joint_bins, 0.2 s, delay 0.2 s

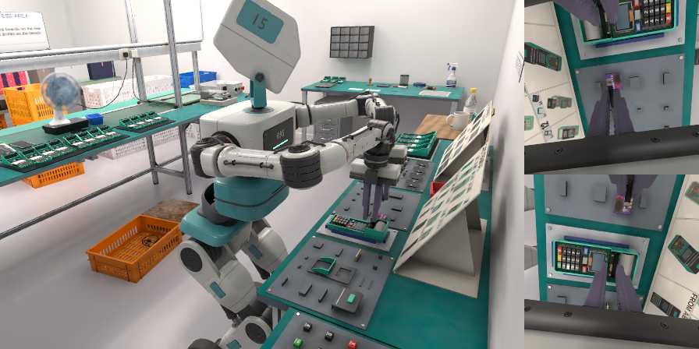R joints 98 13 -89 88 98 -93 -14, 451 -8 822, 0 0 -100, 100 -2 0, 16. L joints 99 34 -88 104 94 -93 -21, 458 122 834, 10 0 -100, -100 2 -10, 7. Torso joints 194. Base. Camera 659 -983 1361, -47 79 -39, 87 50 -3

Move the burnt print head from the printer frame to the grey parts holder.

126 128 127 129 126 130 129 27 128 128 128 128 128 128 128 12 128 128 128 128
